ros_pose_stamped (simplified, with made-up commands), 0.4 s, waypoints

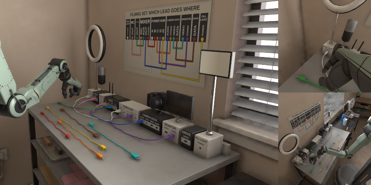R 479 463 868, -17 41 -90, 94 33 -3, 6, tips 19 38 148, 21 74 150, 8 52 89, -14 48 80. Base. Camera 209 -1006 1217, 44 87 -22, 89 -45 3
pose: {position: {x: 0.4788, y: 0.4634, z: 0.8681}, orientation: {x: -0.568, y: -0.792, z: -0.121, w: 0.191}}
gripper: {position: 0.0059}
thumb: {thumb_x: 0.0194, thumb_y: 0.0382, thumb_z: 0.1485}
index: {index_x: 0.0213, index_y: 0.0738, index_z: 0.1499}
middle: {middle_x: 0.0083, middle_y: 0.0525, middle_z: 0.0893}
ring: {ring_x: -0.0138, ring_y: 0.0479, ring_z: 0.0798}
base: {forward: 0.0000, left: 0.0000, turn_left: 0.000}

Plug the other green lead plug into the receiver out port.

pose: {position: {x: 0.4458, y: 0.4999, z: 0.8589}, orientation: {x: -0.607, y: -0.748, z: -0.155, w: 0.219}}
gripper: {position: 0.0060}
thumb: {thumb_x: 0.0195, thumb_y: 0.0379, thumb_z: 0.1483}
index: {index_x: 0.0205, index_y: 0.0739, index_z: 0.1499}
middle: {middle_x: 0.0082, middle_y: 0.0525, middle_z: 0.0894}
ring: {ring_x: -0.0138, ring_y: 0.0479, ring_z: 0.0799}
base: {forward: 0.0001, left: 0.0000, turn_left: 0.000}
